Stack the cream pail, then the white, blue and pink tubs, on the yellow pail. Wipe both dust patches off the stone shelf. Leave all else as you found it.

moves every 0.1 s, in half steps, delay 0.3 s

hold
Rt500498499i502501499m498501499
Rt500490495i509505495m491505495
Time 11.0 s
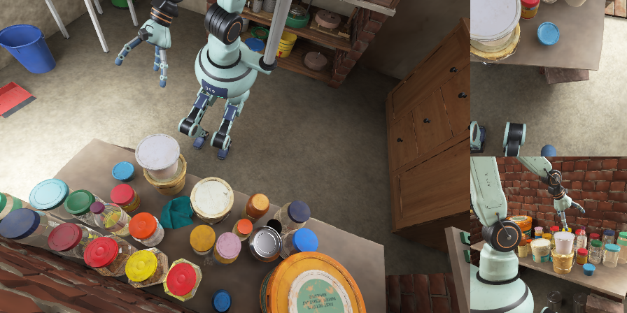C559 R439624401466583456426505567142t500418647i571541647m429541647e513528483

Rt500481488i517510489m483510489
Rt500477483i521512484m479512484
Rt500483486i517510486m483510486
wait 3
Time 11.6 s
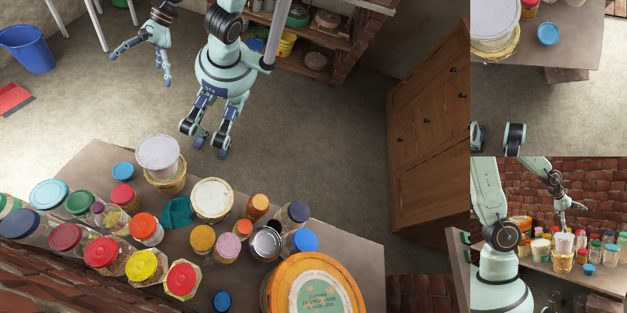C559 R439624401466583456426505567142t500394630i592553632m408553632e513528483

R499502496502500499500t500501501i499499501m501499501
R500510474507498492500t500511509i489494508m511494508
R500520447512498486500t500507505i491495508m509495508
R497530421517500479500t500502501i498499501m502499501
R499536404520500477500t500504503i498499500m502499500
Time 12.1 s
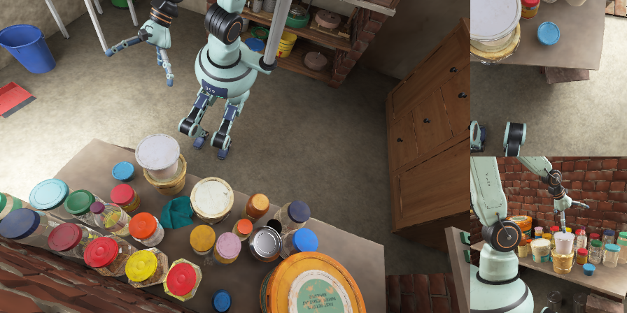C559 R439624400467584457425505567142t500392628i595555629m405555629e512528483

R504538401520500477500i499500499m501500499
R509542400523502477500i497498501m503498501
R514548403523504480500t500507504i491494506m509494506
R518556405524504482500t500519508i474485512m526485512
R524560416523504484500t500504503i494497504m506497504
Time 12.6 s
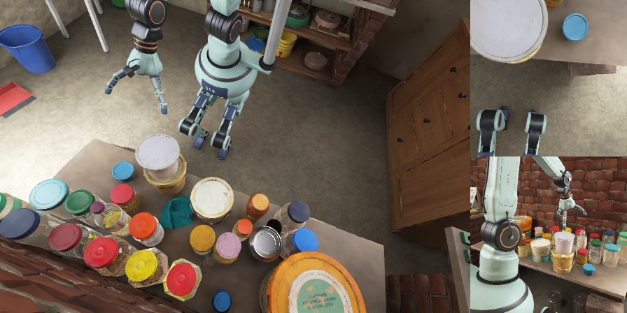C559 R440634378485595473427507568142t500401636i587550635m413550635e493529461

R527562424523504487500t500493497i508505496m492505496
R524554443518502491500
R517540464511502494500t500494496
R509522483
R504508495500500500500
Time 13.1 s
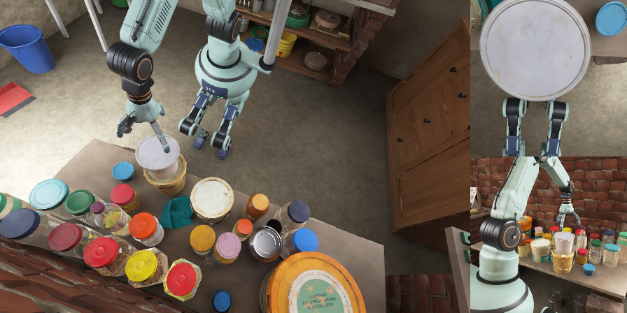C559 R447651354499600498430501572142t500405638i582547639m418547639e478547426

R500498500500500500500
R500498500
hold
R500504500
R501520502
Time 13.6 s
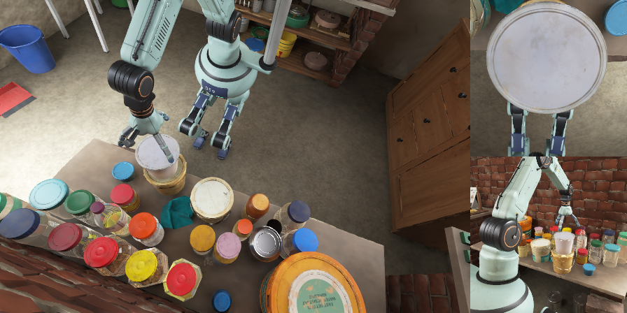C559 R449653352500600500431500572142t500402636i584549637m416549637e477550423

R503540500
R503550500
R501550502
R500542500
R500538500
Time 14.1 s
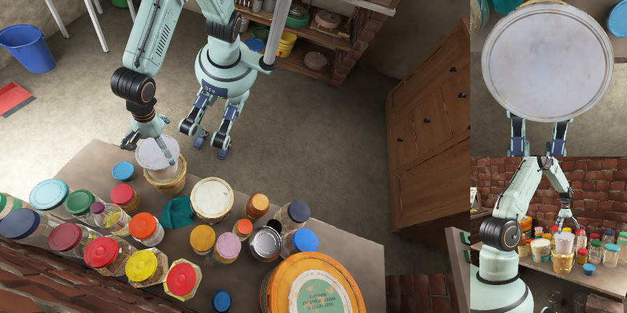C559 R449661352500600500431500572142t500402636i584549637m416549637e476552421

R500532500
R500526500
R500514500
hold
hold
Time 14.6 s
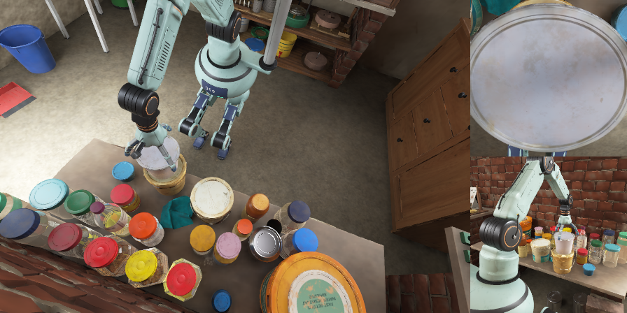C559 R449670352500600500431500572142t500402636i584549637m416549637e475556417

hold
R500502500t500511508i489493508m511493508
hold
R500502500t500511507i489494508m511494508
R500502500t500510504i490495504m510495504
R500504500t500508502i490494502m499501499
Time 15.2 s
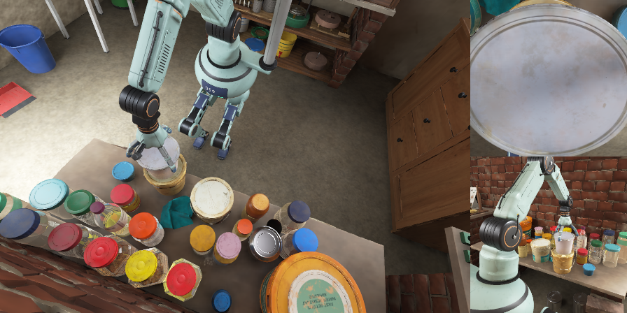C559 R449671352500600500431500572142t500408641i580546641m420546641e475557417

Rt500499500i499499501m501499501
R500504500t500499500i494496504m510494505
R500504500t500505502i487492506m519489507
R500506500t500511503i481489506m521488507
Rm519489506
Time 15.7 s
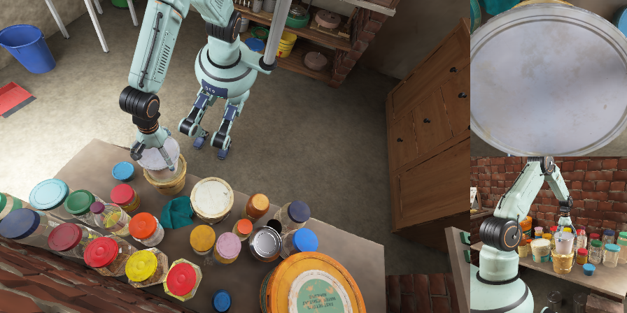C559 R449672352500600500431500572142t500415645i572542645m425543644e474557417

hold
Ri484491505
Rt500511504
hold
R502502499
R502486499
R500466500
R500446500m517489506
R498436501
R494442502
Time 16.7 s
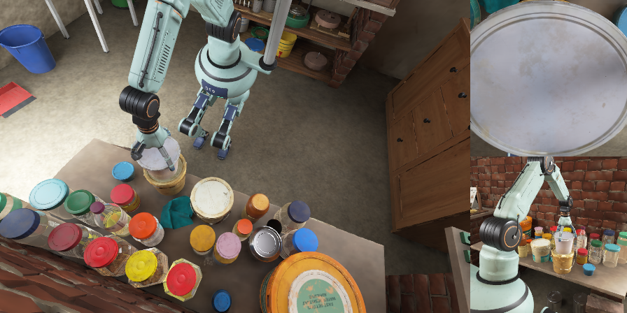C559 R449671352500600500431500572142t500415644i570540646m429541646e475556417

R484452502
R456460509t500512504i485490505
R428470515
R407482521
R399496523498498501500
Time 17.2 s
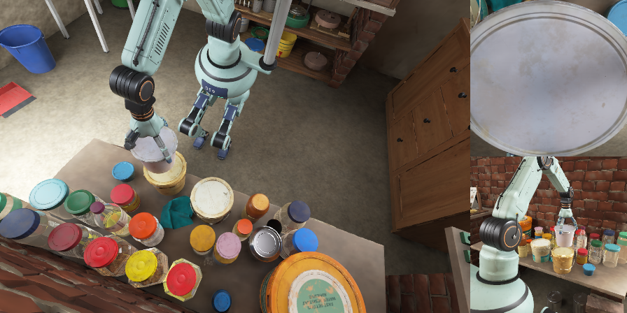C559 R446655353500600500431500572142t500415644i570540646m428540646e475551423

R396510525
R395522528i485491505m516490505
R402536527500500500500
R404546529
R409552530
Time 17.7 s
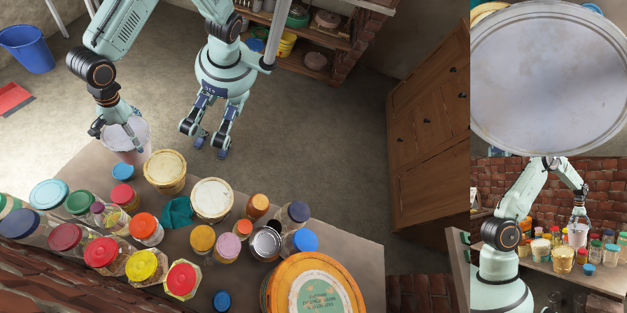C559 R420653359500600499430500572142t500415644i571539646m428540646e464555423

R414558529
R419562530
R422566533i486491505m515489505
R423568531
R425572530
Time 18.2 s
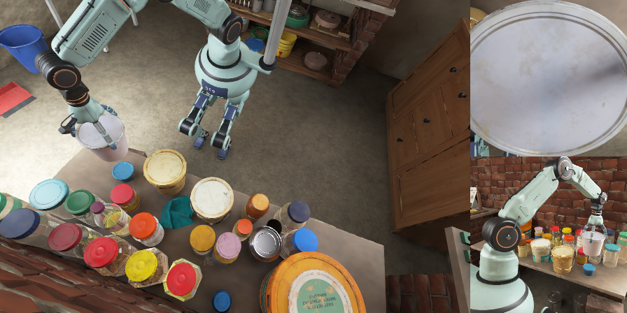C559 R395667367501600500430501572142t500415644i571539646m429540646e449568421

R430576527
R436582525
R449590516
R466592508498502501500
R482580503
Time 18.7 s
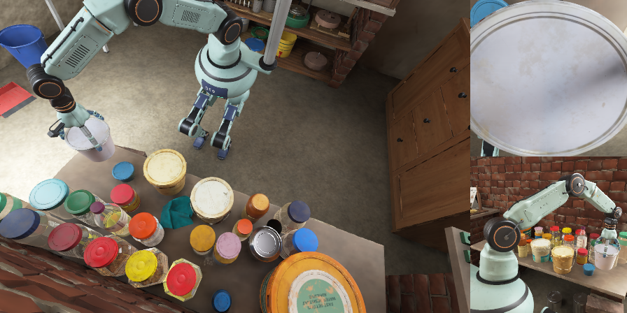C559 R376685374500600500430501572142t500415644i571539646m428540646e437583421

R493562501t500513504i486490505m514490505
R499532498
R500510500
hold
hold
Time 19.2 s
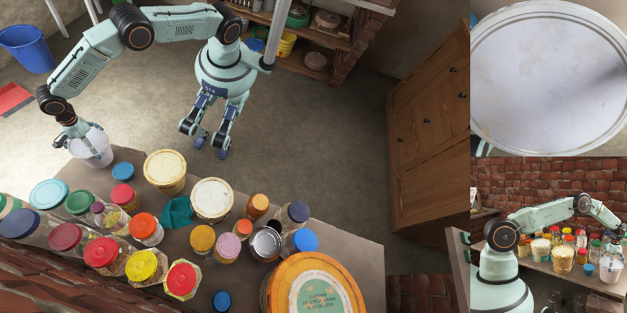C559 R368707376500600499431501572142t500415644i571539646m428540646e430602421

R500508503
R498518507
R498522504
R498516501
R500508500t500514505i487490505m513489505
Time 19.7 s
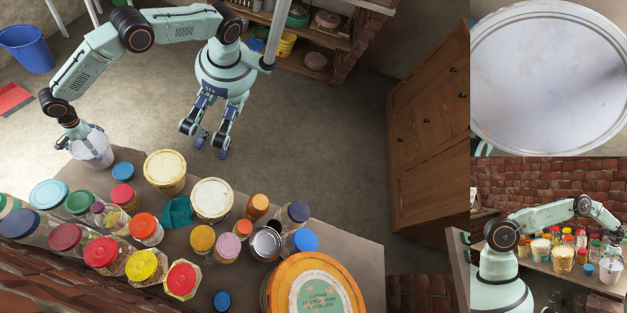C559 R368709377500600499431501572142t500415644i571539646m428540646e429603421

R501506502
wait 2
R501504502t500511504i490493504m510493504
Rt500504502i497498502m503498502
Rt500499500i501500500m499500500
Rt500497499i502501499m498501499
Rt500496498i503502498m496502498
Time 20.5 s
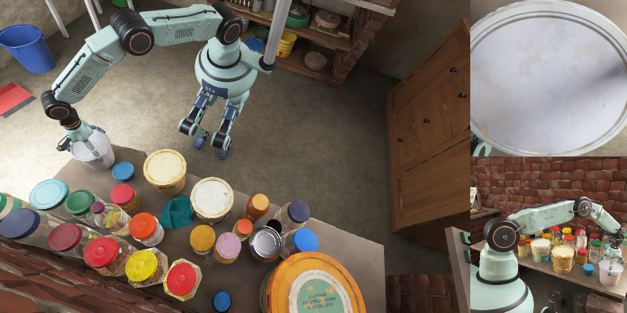C559 R367712377500600499431500572142t500414644i573540646m427540646e429606421

Rt500487490i512509490m487508490
R500498500t500497498i505505496m496504497
R500480500t500492494i510508492m491507492
R500460500t500491492i511507491m490507491
R503456498t500491492i510506492m490506492
R508464494
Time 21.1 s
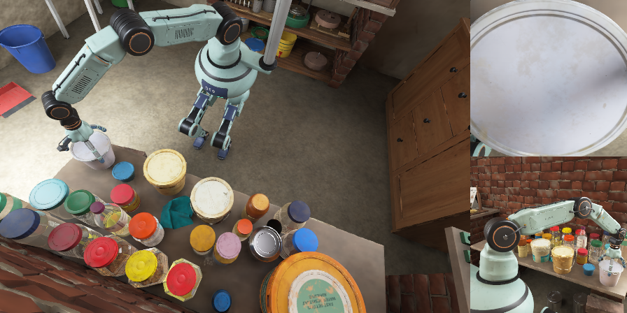C559 R368712377500600499431501572142t500403637i581546640m418546640e429606421

R526474485502498499500
R547476469503496498500i501501499m499501499
R570480456505496496500
R585480450505496496500
R592478449505496496500
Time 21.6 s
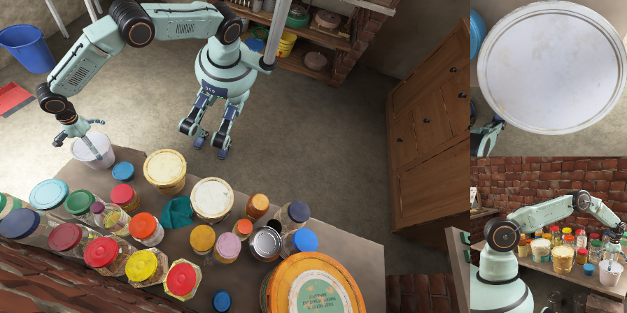C559 R370703376500600499431501572142t500395630i591552632m409552632e431597421

R595478452503496498500
R599480454503494498500
R598480457503494498500
R598480460502496499500
R601480460500494500500
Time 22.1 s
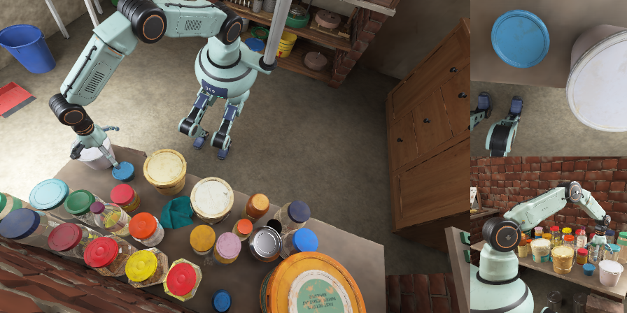C559 R396697362502600503427500569142t500395630i591553632m409552632e446586412

R602482462500494500500
R602484462500494500500
R598486460500492500500
R600486456503492498500
R599490454505492496500
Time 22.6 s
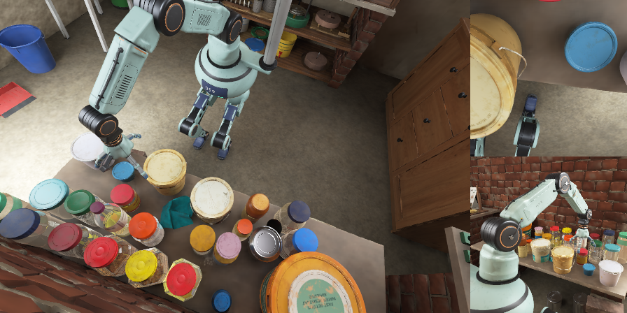C559 R421692352502600504424499565142t500395630i591553632m409552632e458578408

R600490453502492499500
R598490457500492500500
R598490460500492500500
R602492459498492501500
R603492461496492501500
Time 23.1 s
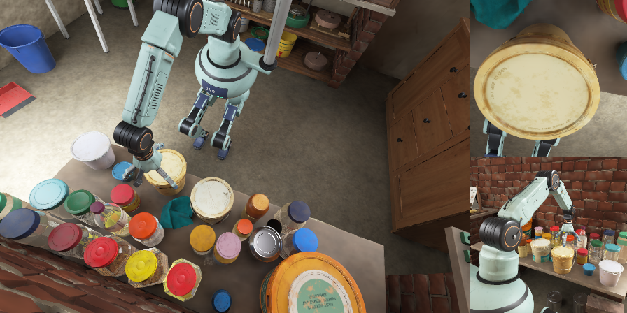C559 R451688339502600506419498559142t500395630i591553632m409552632e473576402

R603490463496492501500
R602490469496492501500
R602492472496492501500
R598492473494492499500
R580496479496494498500
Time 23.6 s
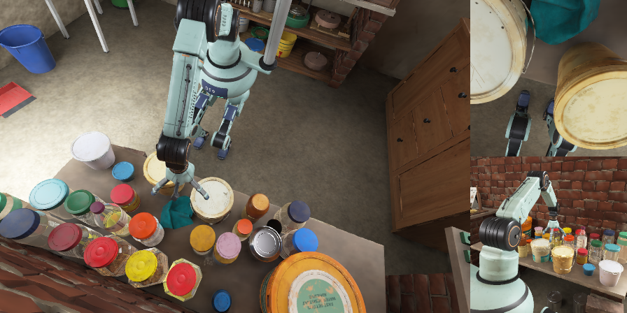C559 R476686329500600504415498553142t500395630i591553632m409552632e484576399

R560500486496496498500
R532502493497498500500
R510502497
hold
hold
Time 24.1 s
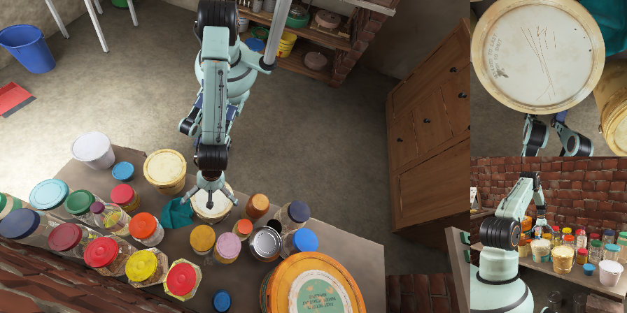C559 R499684323500600501412500547142t500395630i591553632m409552632e495577397

R501522502
R501544502
R500552500
R500548500
R501544502
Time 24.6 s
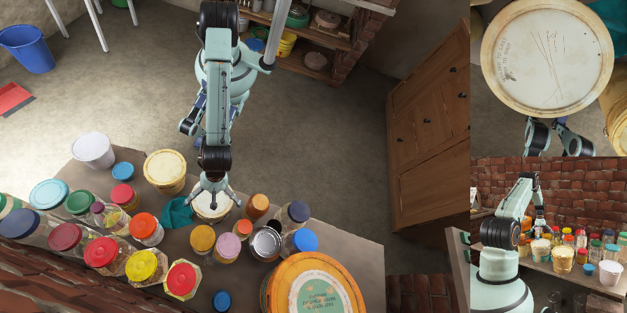C559 R501688323500600500412500547142t500395630i591553632m409552632e496580396

R500540500
R500534500
R500526500
R500514500
hold
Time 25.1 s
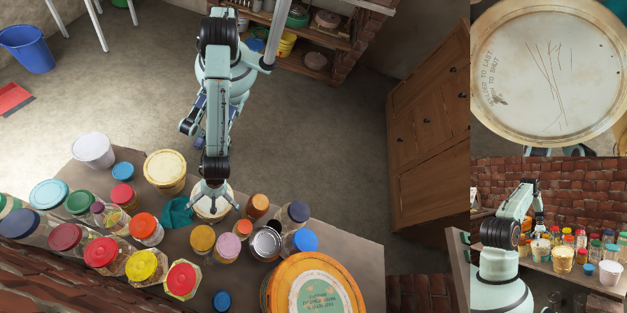C559 R501700323500600500412500547142t500395630i591553632m409552632e496587393

hold
R500500500t500506505i494497504m506497504
R500502500t500512510i489494509m511494509
R500504500t500511509i489494508m511494508
Rt500511508i492495506m509495507
R500502500t500511507i489494507m511494507
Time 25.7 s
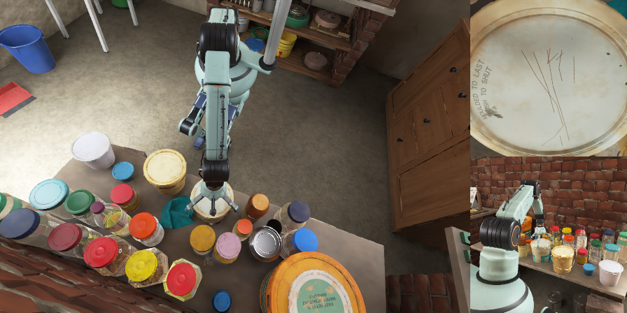C559 R501703323500600500412500547142t500398633i588551634m412551634e496588392

R500502500t500506503i496497503m502499501
R500504500t500506502i489493505m513492506
R500506500t500516505i476486509m526484510
Rt500523507i466480510m536478511
Rt500523507i467481509
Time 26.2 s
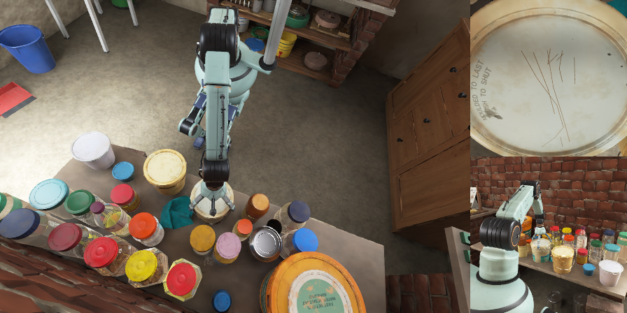C559 R501703323500600500412500547142t500409641i579546641m420547640e496588392

Rm535479510
hold
R500502500
R500486500
R500466500
R502440499
R500418500
R498416504
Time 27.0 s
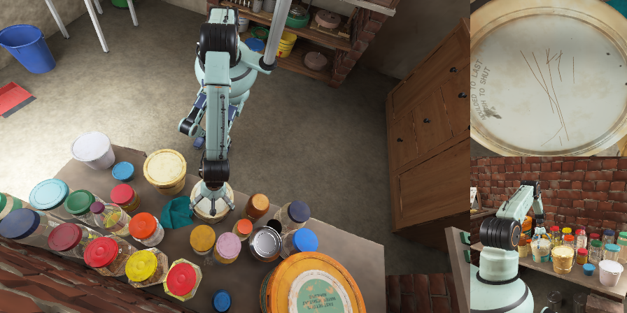C559 R501702323500600501412500547142t500410641i576544642m422545641e496588392

R493416511i470482509
R485408517
R477398523
R468396530500500500500
R458400535
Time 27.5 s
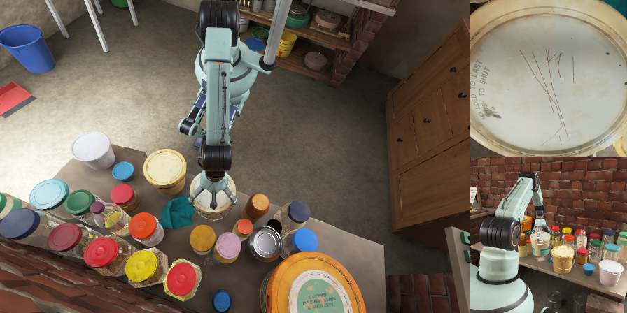C559 R500681324500600500412500547142t500410641i576544642m422545641e495572400

R450416536
R439432539
R427458543
R414478549
R407496549t499524508m533479510
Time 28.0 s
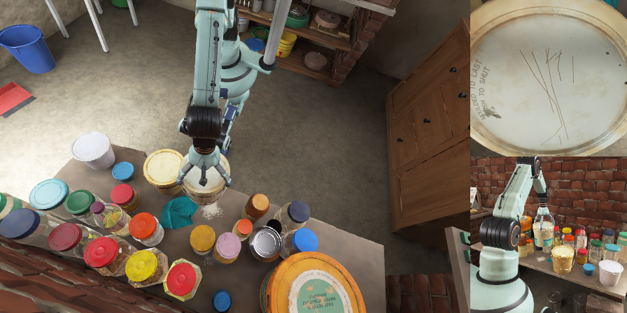C559 R489657333500600499412500547142t500410641i577544642m422545641e490556413

R405504551500500500500
R407510549
R413514544
R431514535
R453512524500500500500
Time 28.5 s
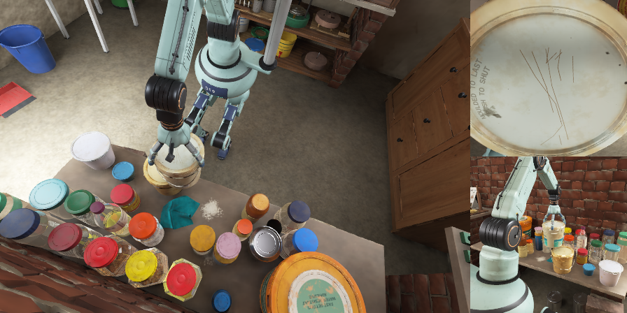C559 R467654345500600499412501547142t500410641i577544642m422545641e483550420

R479506512
hold
R500496500
R500496500t499525508i471483509
R500498500
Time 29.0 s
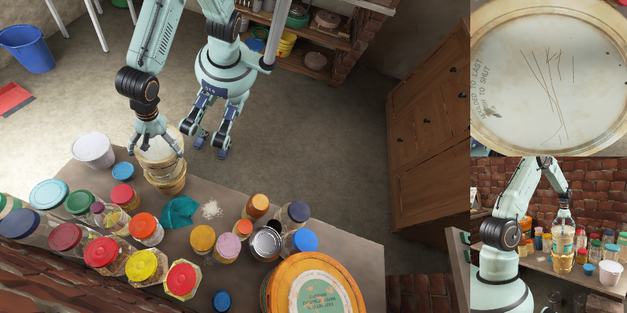C559 R451658353501600499412501547142t500410641i577544642m422545641e477550423

R500506500
R500514500
R500516500
R500512500t499525508m532478510
hold
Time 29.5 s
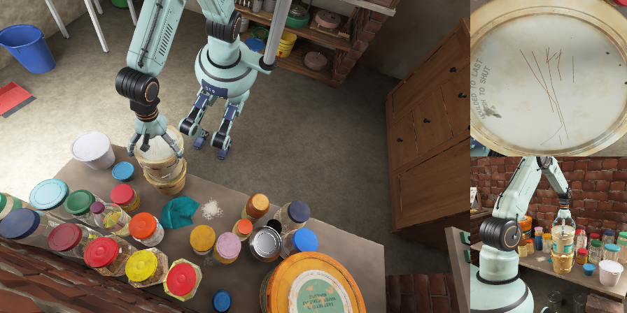C559 R451660353500600499412501547142t500410641i577544642m422545641e477551422

hold
Rt499521507i476485508m528482509
R500500500t500509504i490494505m511493506
Rt500499500i501500500m499500500
Rt500497498i502501498m498501498
Rt500496497i503502497m497502497
Rt500486488i514508490m487508490
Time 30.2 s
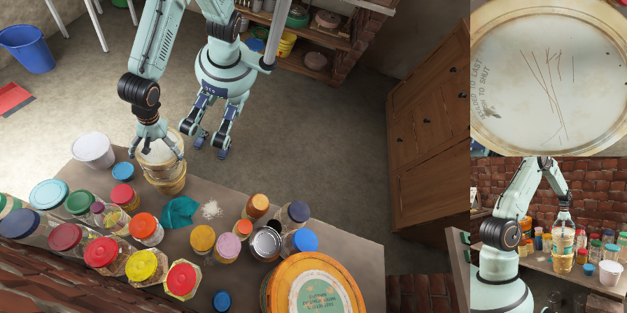C559 R451662353500600500412500547142t500408640i578545642m420545641e477552421

R500498500t500486488i514509490m489507492
R500490500t500492493i509505493
R500478500t500499499i502501498
R500466500t500501502
R500458500
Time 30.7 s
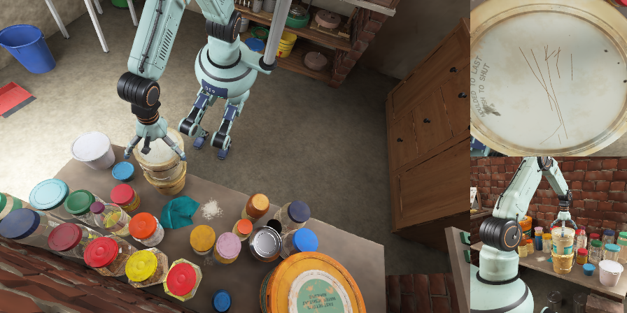C559 R451662353500600499412501547142t500394629i591552632m409552632e477552421

R500470500t500501501
hold
R500500500
hold
Rt500504503i496498502m503498502
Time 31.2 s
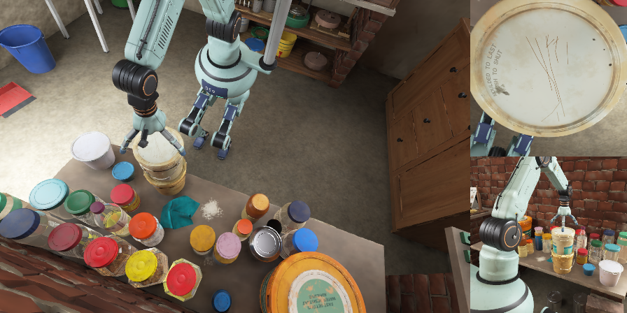C559 R451654353500600499412501547142t500395630i591552632m408553632e478549424

R486494501t500505504i495497503m505498503
R465488504t500505504i495497503m505498503
R436486509502502499500t500504503i497499502m504498503
R413486512t500501500i497499502m502499501
R399488517502500499500t500506503i489494507m510494506
R395494521500500497500t500500501i498499501m504497502
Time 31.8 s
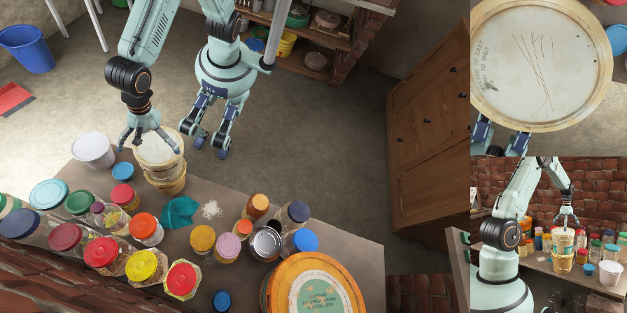C559 R443652354501600500412501547142t500401635i586549635m413550635e475550424

R394500524t500507505i489494506m513492508
R396506525t500497499i503501499m498501499
R398514528500500500500t500498499i506503497m494503497
R401522529
R405538528
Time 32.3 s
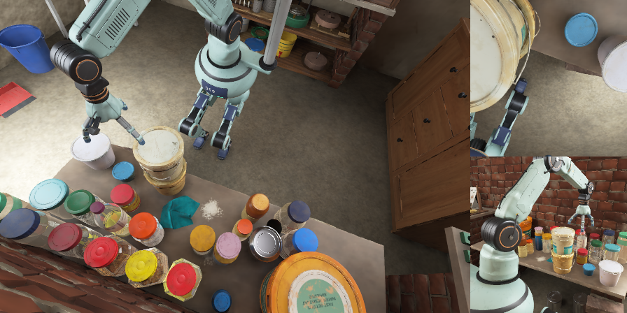C559 R414651360503600500412502548142t500405638i577545641m423544641e462556423

R412554527500500503500
R418566528
R424574526500500503500
R428580525
R437582526498500504500
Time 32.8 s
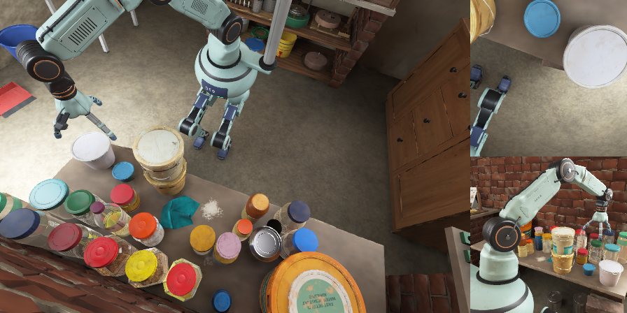C559 R389662367503600500412502548142t500402636i585549637m415548637e448569422

R441586528
R450586526
R460576523500500503500
R471564518
R485536509
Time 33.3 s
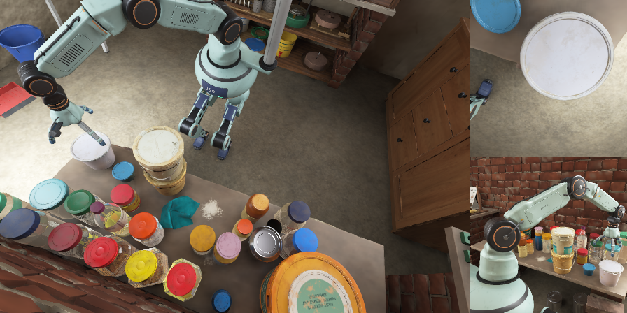C559 R372685374501600500412501548142t500402636i585549637m415548637e435587422

R495514504
hold
hold
R500520497
R499542496501498502500
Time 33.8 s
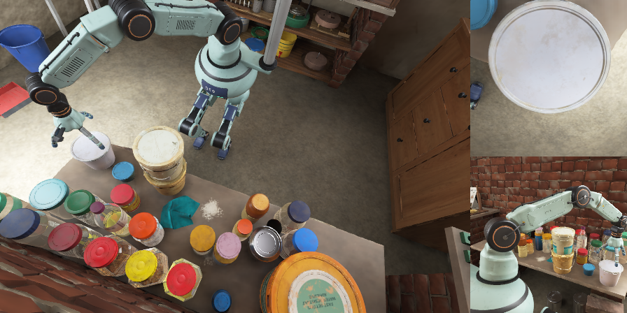C559 R368694377500600500412500548142t500402636i585549637m415548637e432593422

R498550497
R499546498
R500542500
R500538500
R500532500
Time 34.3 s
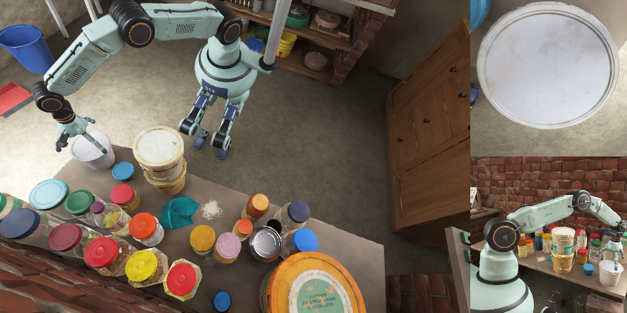C559 R368702376500600501412500547142t500402636i585549637m415548637e431598421

R500524500
R500514500
hold
R500500500
hold
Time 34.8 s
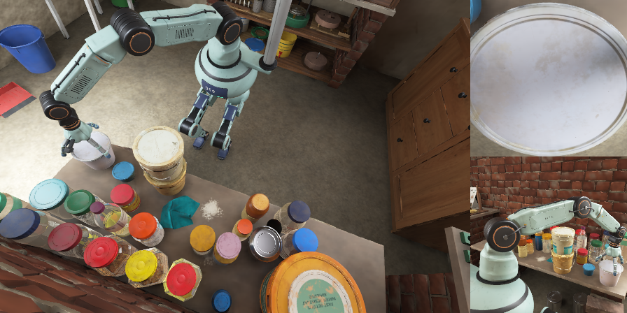C559 R368711376500600500412500547142t500402636i585549637m415548637e429606420

Rt500507505i494497505m506497505
Rt500513508i489494508m511494508
R500502500t500512508i489494508m511494508
Rt500510506i489493506m511494506
R500504500t500508503i490494503m511494503
Rt500501500i496498501m501500500
R500504500i495497502m506497503
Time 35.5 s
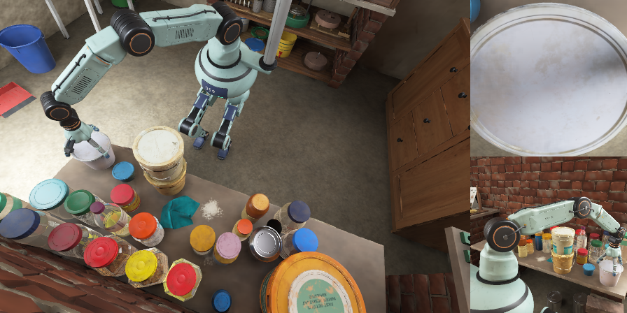C559 R368712376500600500412500547142t500414644i575543644m425543644e429606420

R500504500t500506502i488493505m513492506
R500504500t500511503i483490506m520488507
R502506499m518489506
hold
R502506499
Rt500510504m517489506
hold
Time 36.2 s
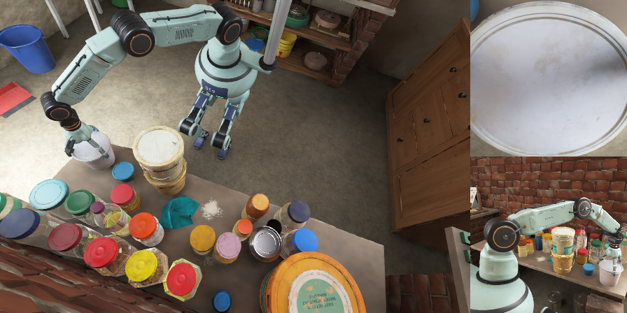C559 R368712376499600500412499547142t500416645i570540646m428541645e429606420

hold
R500488500
R500466500
R500444500t500512504i486491506m516490506
R501432502
R504430499
R510430497
R521420494i485491505m515490505
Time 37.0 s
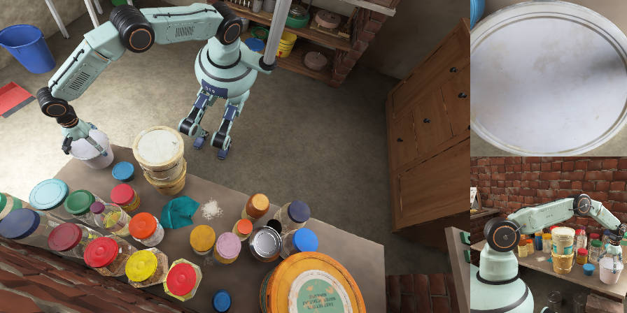C559 R368704376499600500412499547142t500415645i571540646m429540646e431598421

R532408493
R541402488
R547400486
R552404485
R555406486
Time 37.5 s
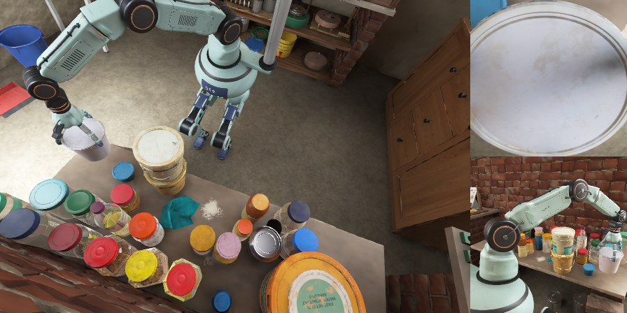C559 R372684375499600500412499547142t500415645i571540646m428540646e436585422

R556408484t500513504i486491504m514489505
R561406484
R561408484
R561412484
R559410485
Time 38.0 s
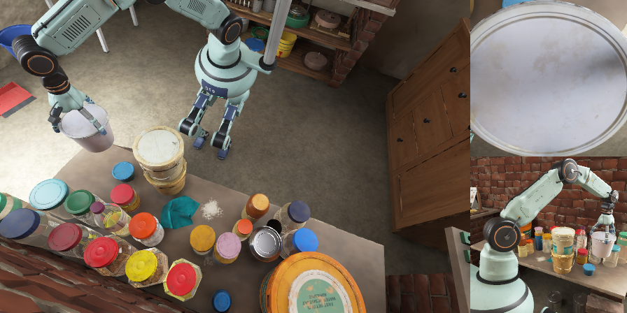C559 R388655371499600500412499547142t500415644i571540646m428540646e451562426

R559412485499500498500
R568416483i488491504
R578428480
R590452476
R599472471
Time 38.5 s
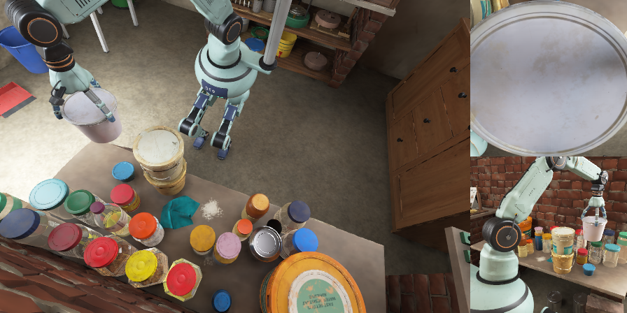C559 R405631367499600499412500547142t500415644i570540646m428540646e464550431

R602490469
R601502467
R598512470
R594520471
R573520477
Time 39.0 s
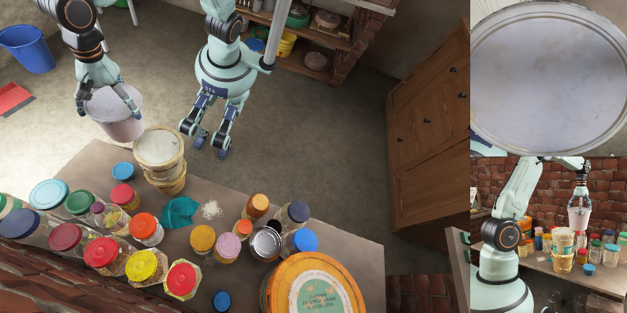C559 R428622360499600499412500547142t500415644i571539646m428540646e474544433

R549518485t499514505i488491505m513490505
R525510493
R509504498
R500500500
hold
